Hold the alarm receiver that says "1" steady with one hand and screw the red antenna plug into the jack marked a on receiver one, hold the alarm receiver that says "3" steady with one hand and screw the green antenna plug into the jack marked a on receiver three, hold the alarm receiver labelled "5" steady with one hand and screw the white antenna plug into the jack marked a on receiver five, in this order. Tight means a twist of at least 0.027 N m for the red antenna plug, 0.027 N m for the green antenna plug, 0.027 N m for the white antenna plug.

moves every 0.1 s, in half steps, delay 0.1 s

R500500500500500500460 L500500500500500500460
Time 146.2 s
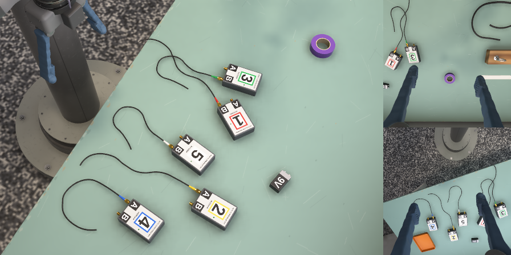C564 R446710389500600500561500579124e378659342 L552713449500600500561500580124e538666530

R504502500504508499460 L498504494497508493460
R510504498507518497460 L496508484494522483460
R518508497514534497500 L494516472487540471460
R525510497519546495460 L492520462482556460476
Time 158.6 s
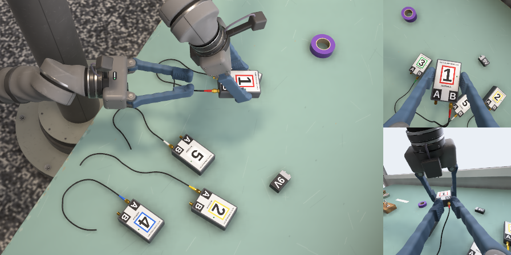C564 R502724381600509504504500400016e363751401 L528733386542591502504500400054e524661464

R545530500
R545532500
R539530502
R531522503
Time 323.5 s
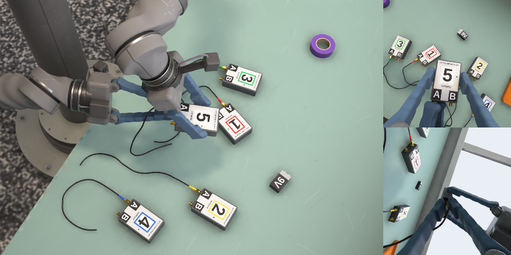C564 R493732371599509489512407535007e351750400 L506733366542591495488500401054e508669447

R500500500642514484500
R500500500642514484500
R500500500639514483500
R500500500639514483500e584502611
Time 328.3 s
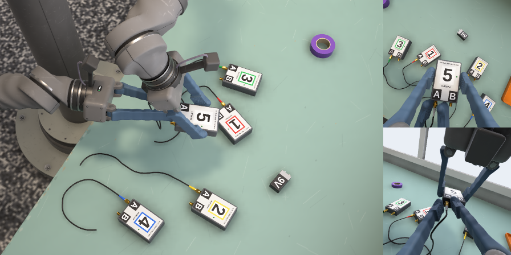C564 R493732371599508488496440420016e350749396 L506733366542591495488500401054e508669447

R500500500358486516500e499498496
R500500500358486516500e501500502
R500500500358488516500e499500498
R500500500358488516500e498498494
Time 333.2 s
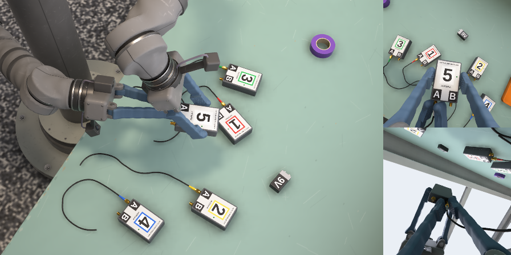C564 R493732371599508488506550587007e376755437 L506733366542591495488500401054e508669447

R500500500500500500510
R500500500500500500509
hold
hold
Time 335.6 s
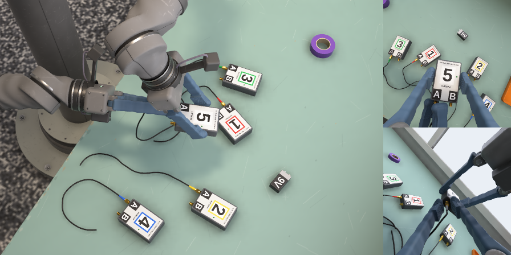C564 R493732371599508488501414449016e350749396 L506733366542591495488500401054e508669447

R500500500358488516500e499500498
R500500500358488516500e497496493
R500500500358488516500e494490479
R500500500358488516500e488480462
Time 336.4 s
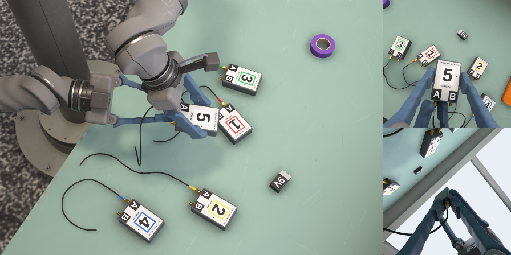C564 R493732371599508489514448585016e348745389 L506733366542591495488500401054e508669447

R500500500498500501500
hold
hold
R500500500500500500491
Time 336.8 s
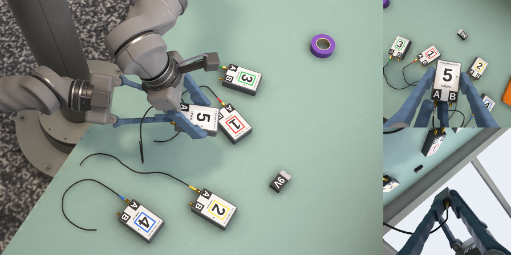C564 R493732371599509488514451586016e348745388 L506733366542591495488500401054e508669447

hold
hold
hold
R500500500502500499500
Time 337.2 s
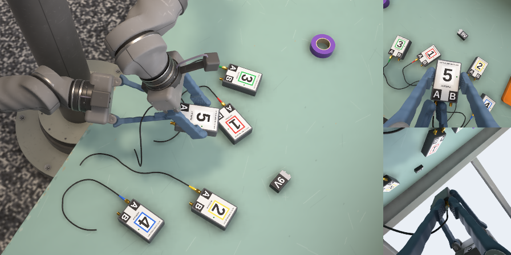C564 R493732371599508488514451586007e348745388 L506733366542591495488500401054e508669447

R500500500533502496500
R500500500574506493500
R500500500609510488500
R500500500625512486500
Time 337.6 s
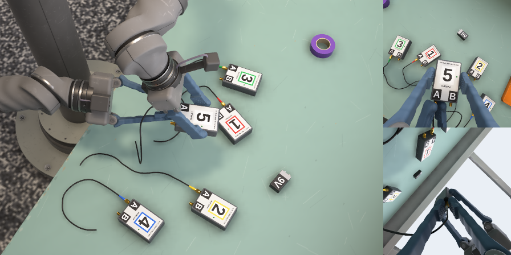C564 R493732371599509489514430570007e348746391 L506733366542591495488500401054e508669447

R500500500629512485500
R500500500630512486500
R500500500629512485500e554532606
R500500500627512485500e561526609
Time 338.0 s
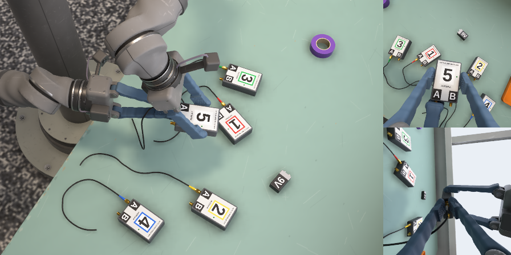C564 R493732371599509489509400498007e354753406 L506733366542591495488500401054e508669447

R500500500627512485500e568518609
R500500500627512485500e573510605
R500500500629512485500e575502600
R500500500629512485500e572494588
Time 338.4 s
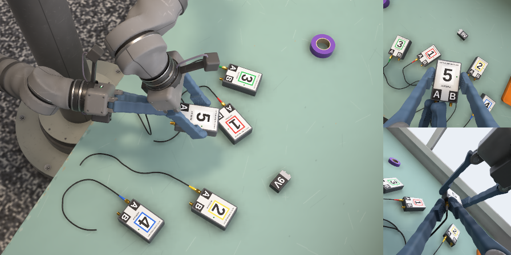C564 R493732371599509489498431428007e366756424 L506733366542591495488500401054e508669447

R500500500630512486500e554494563
R500500500628512487500e527496530
R500500500628512487500e509498512
R500500500627512485500e501500504
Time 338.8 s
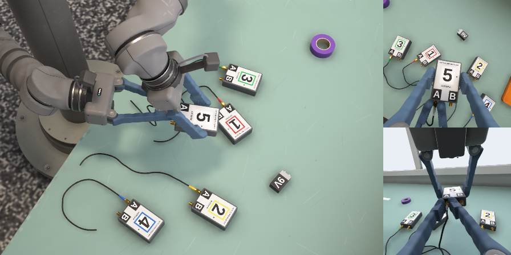C564 R493732371599509489489503401007e376755436 L506733366542591495488500401054e508669447

R500500500613510487500e501500502
R500498500588508490500e501500504
R498498501555506494500
hold
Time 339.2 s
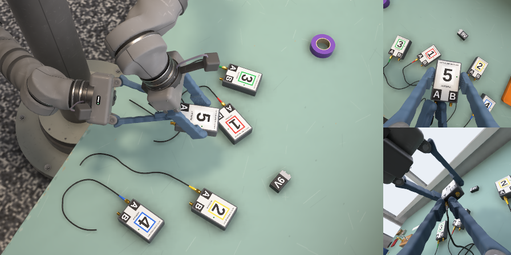C564 R493732371599508489486563423007e376755436 L506733366542591495488500401054e508669447

hold
R499500498
hold
R500500500500500500509
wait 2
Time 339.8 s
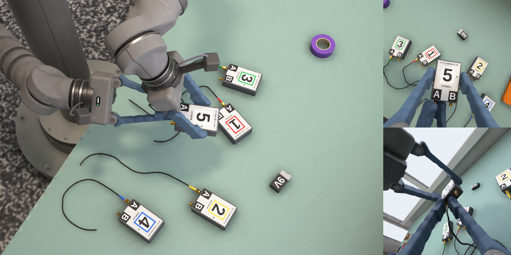C564 R493732371599508488486568428007e377755437 L506733366542591495488500401054e508669447

hold
hold
hold
R483496500
R463492504498498501500
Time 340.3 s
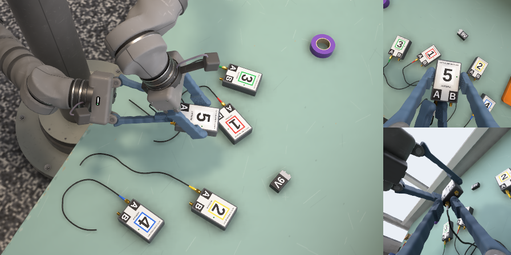C564 R493732371599508488486568428016e377755438 L506733366542591495488500401054e508669447

R440486506488498502500
R426482509477498502500 L498500501
R418478510463496504500 L494508502499506498500
R416476511455496505500 L490516502499514498500
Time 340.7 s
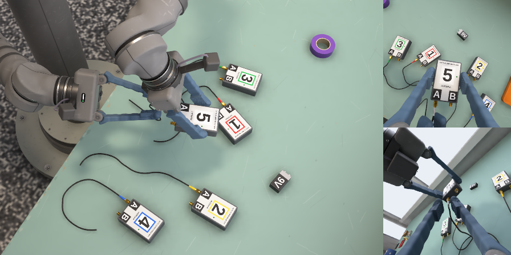C564 R485730372599509488485563424016e369756437 L506733366542591495488500401054e508669447

R416476509451494506500 L484528504499524496500
R416476511450494504500 L479538506499534496500
R416476509448494505500e399488483 L469550508498544494500
R418478510448494505500 L465558509497552493500
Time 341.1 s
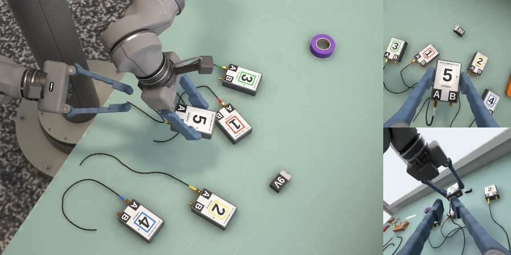C564 R468725374599509488486535407016e347756433 L503738366543590487472500404054e512674451

R426480507455496505500 L464566507497556493500
R436484507460496502500 L470570505497554493500
R451486506469496503500 L492574490496542495500
R463490504477498502500 L519576476497526497500
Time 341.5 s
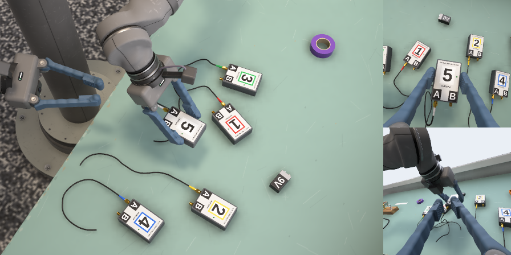C564 R455722376599509488488508401016e332752432 L498750367540587472443500418054e515684456

R479492502487498501500 L533572468
R490498502 L534566472
L524560480
L517552487
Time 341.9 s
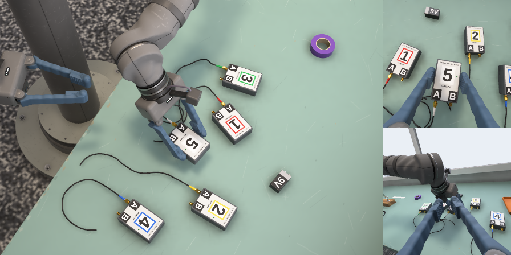C564 R451721376599509489489500401016e328751431 L502761363539587469437500423054e514690457

L508542493
L505530496500500500500
L502518499
L502508499
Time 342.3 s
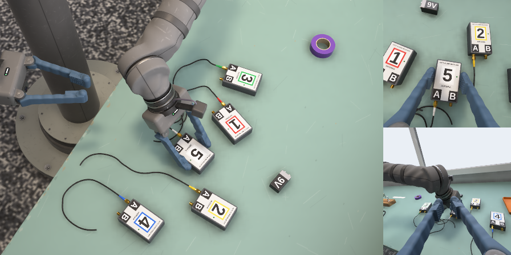C564 R451721376599509489489500401016e328751431 L504769361539587468437500423054e511694457

hold
hold
L500500500500500500520
hold
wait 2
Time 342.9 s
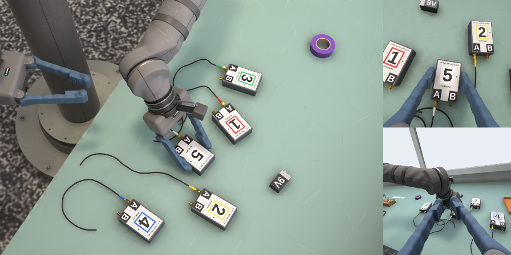C564 R451721376599509489489500401016e328751431 L504770361539587468437500423054e511695457

hold
hold
hold
hold
L497476503
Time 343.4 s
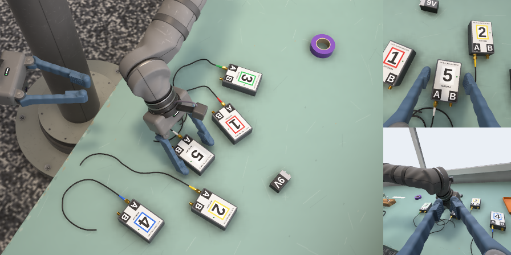C564 R451721376599509489489500401016e328751431 L504770361539587469437500423074e511695457

L492450507
L492418518e527452509
L493404531e536442516
L497398548
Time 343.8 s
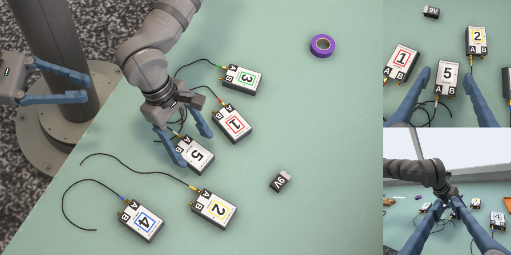C564 R451721376599509489489500401016e328751431 L503761363539587468437500423074e513691457

L502404561
L504418565
L506430560
L503446548
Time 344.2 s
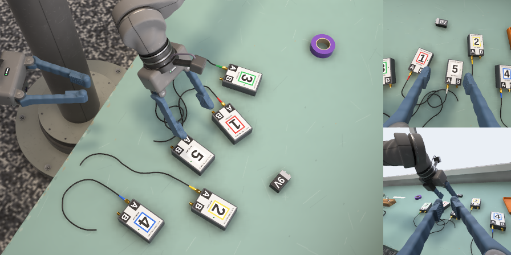C564 R451721376599509489489500401016e328751431 L503743374539586468436499423074e523679465

L505460535
L502478521
L502490510
hold
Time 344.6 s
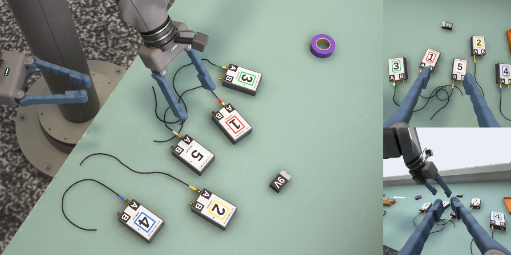C564 R451721376599509489489500401016e328751431 L504738379538587468436500423074e526675468

hold
hold
hold
hold
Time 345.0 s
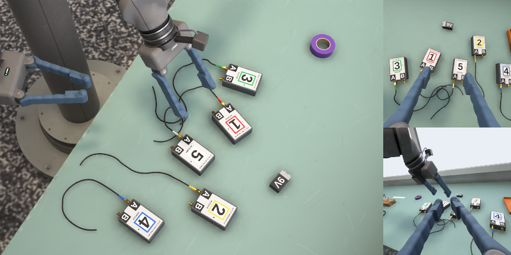C564 R451721376599509489489500401016e328751431 L504738379538587468437500423074e526675469

hold
hold
hold
hold
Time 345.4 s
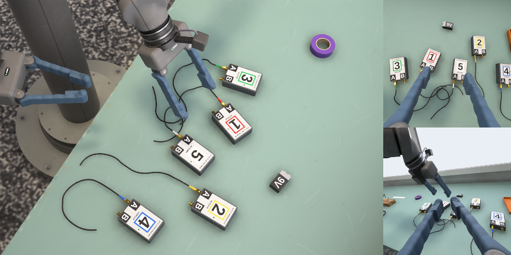C564 R451721376599509489489500401016e328751431 L504738379539587469437500423074e526675469

done
